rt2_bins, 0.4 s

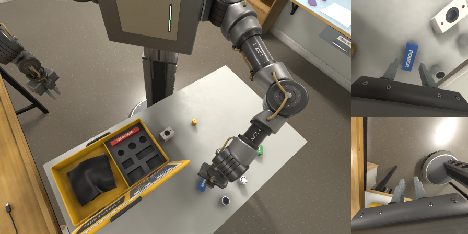R 319 -420 149, 0 0 -100, -97 25 0, 24. L 568 340 81, 0 0 -100, 35 94 0, 52. Camera 720 153 875, -48 0 -88, -15 98 9

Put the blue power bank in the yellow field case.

0 128 128 128 128 128 128 200 127 127 104 128 128 128 134
